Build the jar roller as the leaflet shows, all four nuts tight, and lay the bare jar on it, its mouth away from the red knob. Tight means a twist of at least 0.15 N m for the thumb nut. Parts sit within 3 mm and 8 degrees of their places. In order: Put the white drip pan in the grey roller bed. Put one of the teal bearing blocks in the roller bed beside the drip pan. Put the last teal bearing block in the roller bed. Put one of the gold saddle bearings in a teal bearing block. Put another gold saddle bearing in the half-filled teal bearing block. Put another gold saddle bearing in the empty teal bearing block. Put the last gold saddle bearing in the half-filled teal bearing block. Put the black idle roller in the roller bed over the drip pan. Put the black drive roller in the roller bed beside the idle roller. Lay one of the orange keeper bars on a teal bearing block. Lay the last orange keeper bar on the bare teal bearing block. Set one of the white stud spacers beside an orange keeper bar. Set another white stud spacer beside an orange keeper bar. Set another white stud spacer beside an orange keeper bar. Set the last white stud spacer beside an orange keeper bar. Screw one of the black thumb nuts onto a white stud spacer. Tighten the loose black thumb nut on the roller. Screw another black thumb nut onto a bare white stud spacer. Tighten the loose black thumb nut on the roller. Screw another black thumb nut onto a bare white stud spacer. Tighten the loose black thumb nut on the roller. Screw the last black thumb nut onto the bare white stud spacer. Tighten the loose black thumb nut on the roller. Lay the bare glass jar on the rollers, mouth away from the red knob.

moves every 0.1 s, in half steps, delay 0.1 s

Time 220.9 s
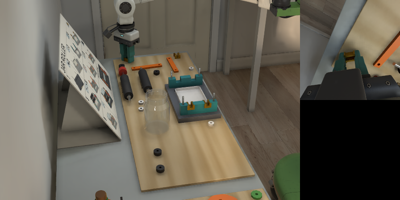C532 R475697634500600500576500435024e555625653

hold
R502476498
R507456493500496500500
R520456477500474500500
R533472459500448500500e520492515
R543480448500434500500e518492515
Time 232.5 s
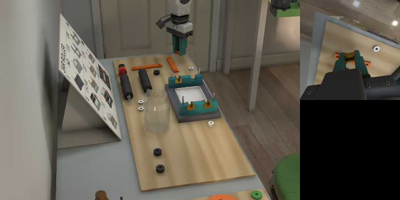C532 R527687628500600500571500429024e596616673

R507486453500432500500
R507486453500434500500e477500494
R509486453498434500500e475498492
R509486453498432498500e471496491
R507484455500432500500
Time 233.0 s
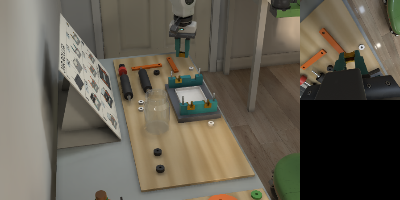C532 R529684615500600500598500483024e590614671

R507486453500434500500
R509486453500434500500
R509484453500432500500
R507484453500434500500
R507486453500434500500
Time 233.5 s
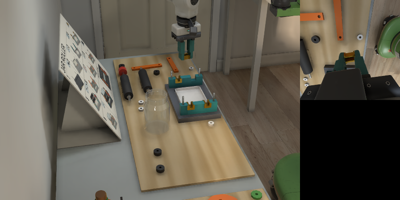C532 R531680603500600500590500543024e582611669

R507486453500434500500
R509486453500432500500
R509486453500432500500
R509486453500434498500
R507484453500434498500
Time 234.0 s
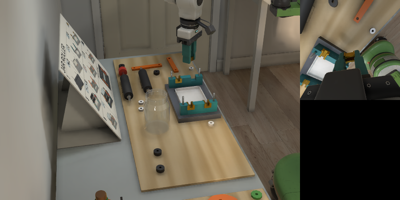C532 R533676591500600501550500587024e572609664

R507484453500434500500
R507486455498434500500
R508494459498436500500
R507506467500444500500
R506520477500466500500
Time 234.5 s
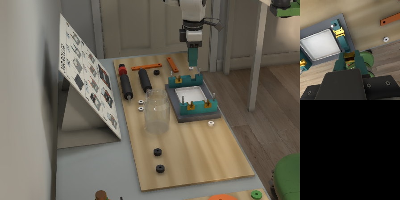C532 R535674579500600500493500600024e561608658

R502530486500488500500
R501522494
hold
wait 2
R500502500
R500506502
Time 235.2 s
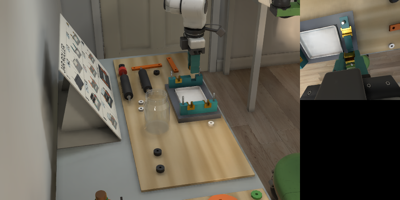C532 R536678577500600500483500599024e558611656

R500510502
R500512500
R502512500
R502512500
R500510500
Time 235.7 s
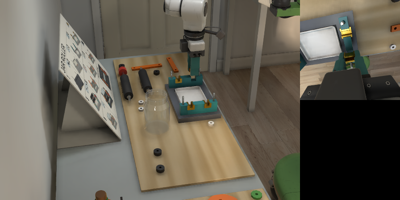C532 R536681577500600500483500599024e558613656

R500510500
R500510500
R500510500
R500512500
R500512500
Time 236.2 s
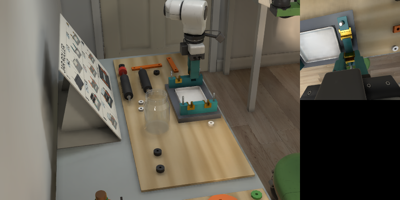C532 R536684577500600500483500599024e557614656

R502510500
R502510502
R500510502
hold
R500502500
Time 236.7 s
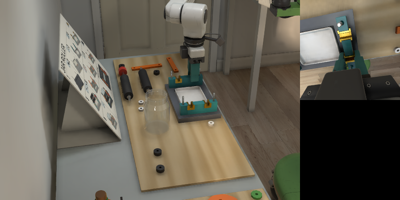C532 R536687577500600500483500599024e558616656

hold
hold
hold
R500500502500500500510
R500500502500500500505
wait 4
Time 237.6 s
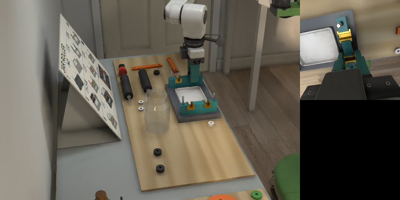C532 R536687577500600500483500599032e558616656

hold
hold
R500476498500506500500e500496500
R500450498500516500500
R498430500500538500500
R493426503500558500500
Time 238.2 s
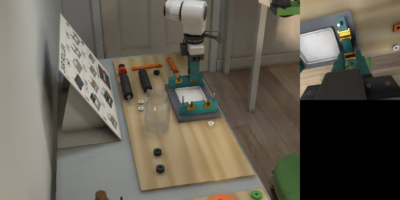C532 R536683577500600500488500599029e558615656

R475440506500568500500
R456464509500570500504
R433490514500572500500
R418508518500572500507
R410518518500572500500
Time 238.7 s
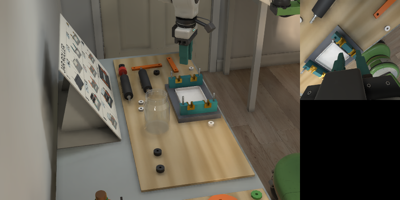C532 R527670579500600500545500589029e558607655

R410520518500572500503
R410520520500572502500
R410520518500570502500
R418524518500566502500
R429530515502560502500
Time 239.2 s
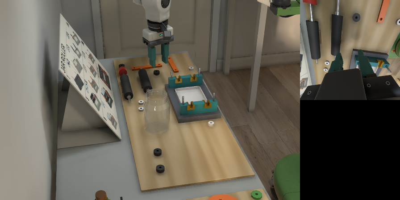C532 R504675584501600500590499543039e552610651

R454536509502538502500
R479540503500514502503
R494526501
hold
R502500500
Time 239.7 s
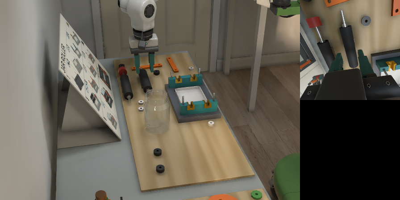C532 R493684586500600500599500515039e548614647

hold
hold
R500500500
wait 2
R500516500
R500530498500498498500
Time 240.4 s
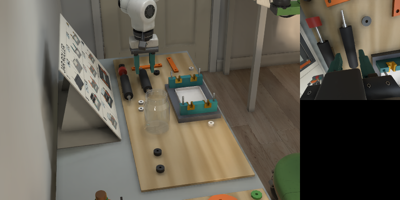C532 R493684586500600500599500516042e548614647

R500538498
R500536500
R502534500
R500530500
R500516500
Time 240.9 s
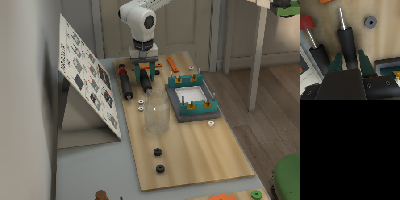C532 R493694586501600500599499517042e547619647

R500506500
hold
R500500500500500500480
hold
hold
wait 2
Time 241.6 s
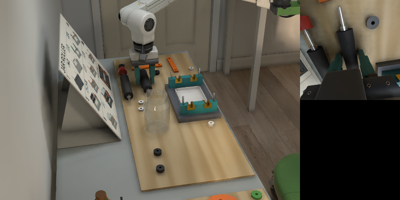C532 R493695586501600500599499517041e547621646

hold
hold
hold
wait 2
R500474500
R502448498
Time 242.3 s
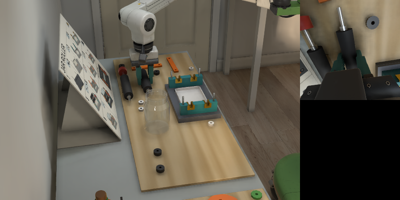C532 R493695586501600500599499517031e547621646

R507418493
R517406484
R541422460
R565450435
R579470423
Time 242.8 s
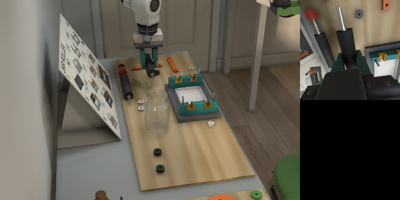C532 R499676580500600500599500517031e548610647

R581474422
R581478420
R579482421
R572500428e468506461
R560520440e469518463
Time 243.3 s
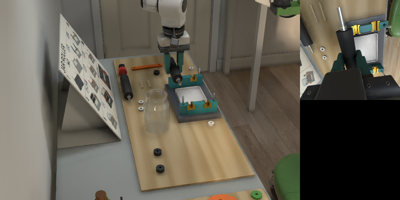C532 R520671560500600500599500517031e542605640

R538536463e478522472
R514538486
R502526498
hold
hold
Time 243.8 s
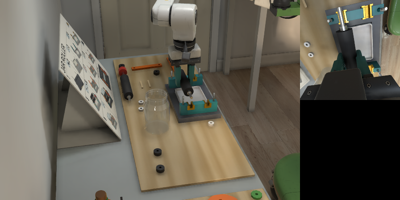C532 R526679553501600500599499517031e538609635

hold
R500512500
R498526498
R498528498
R500520498
R502516500
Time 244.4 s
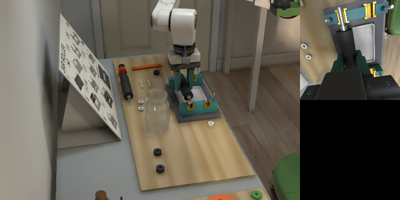C532 R526683553501600500599499517031e537612634

R500514500
R500512500
R500512500
hold
hold
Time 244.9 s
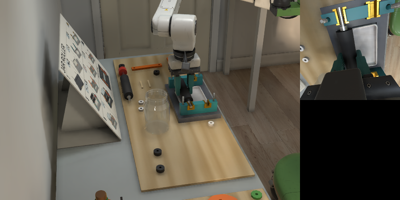C532 R526687553501600500599499517031e537614634

hold
R500500500500500500510
R502500500500500500505
hold
hold
R500500500
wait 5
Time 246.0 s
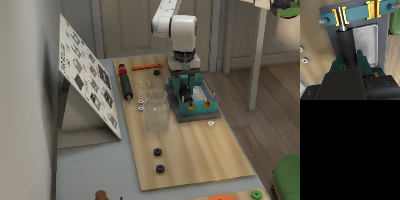C532 R526688553501600500599499517036e537615634

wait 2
R500476500
R498452502
R480442511
R458448520
R432474532
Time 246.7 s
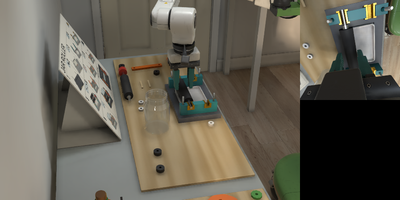C532 R524680554500600500599500517036e538610635

R414502543500500500503
R404518548
R402518547500500502504
R402518547
R404518548
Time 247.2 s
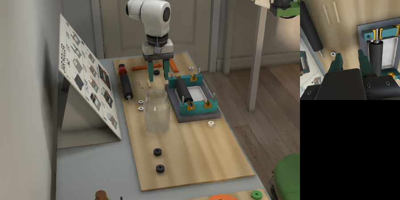C532 R503679564501600500599499517040e540611638

R408518546
R414516543
R432512534
R452508523
R476504510
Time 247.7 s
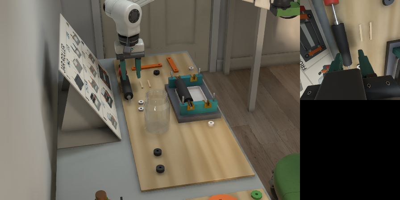C532 R480683576501600499599500517040e537615635

hold
hold
R500500500502500500500
hold
hold
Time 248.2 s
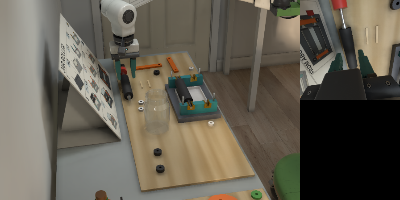C532 R477684577500600500599500517040e537615634

R498514498
R497530495
R499538496
R500536498
R500534498
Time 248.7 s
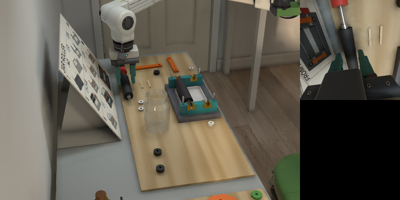C532 R476690577500600500599500517040e536618632

R500530498
R500516500
hold
hold
R500500500500500500482
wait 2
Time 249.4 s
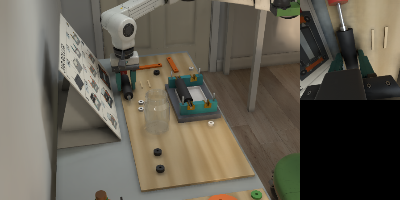C532 R476695577500600500599500517040e536621632

hold
hold
hold
hold
hold
R500478500
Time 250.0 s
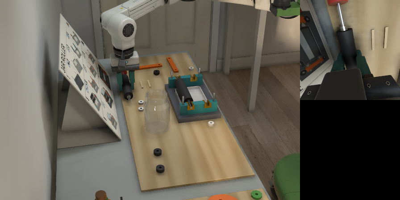C532 R476695577500600500599500517031e536621632

R504454499
R517432495
R536426487
R564440480
R586462471e522482530
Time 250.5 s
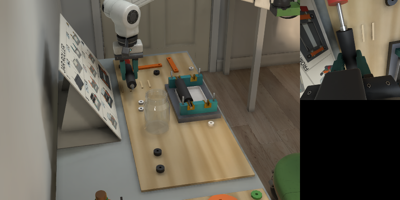C532 R482682575500600500599500517031e537614634

R598476469e519488523
R598478467
R600478467
R600474467
R600478467
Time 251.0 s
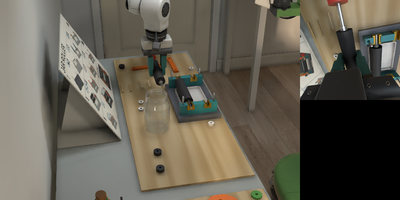C532 R507675566500600500599500517031e542609640

R598478467
R601478465
R598480467
R586500471
R568524476
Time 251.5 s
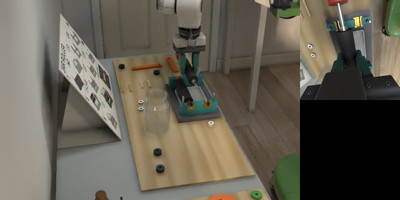C532 R532670558500600500599500517031e542603640

R541538486
R517536495
R504524499
hold
hold
